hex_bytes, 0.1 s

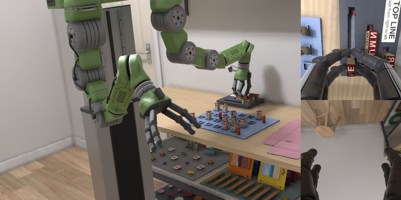R 26 435 1105, 44 71 -55, 77 0 63, 126, tips 18 -74 147, 18 74 147, -18 74 147, -18 -74 147. L 416 648 2146, -11 99 12, 74 0 67, 0, tips 18 6 146, 18 -7 145, -18 -14 147, -18 16 147. Base. Camera 1518, -3 28 96, 99 10 0

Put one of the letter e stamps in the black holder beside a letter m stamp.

8008008008008008000008008008008008008008008008008008008007EA80382A800800800FFF800800800800800800800800800800800800800800800
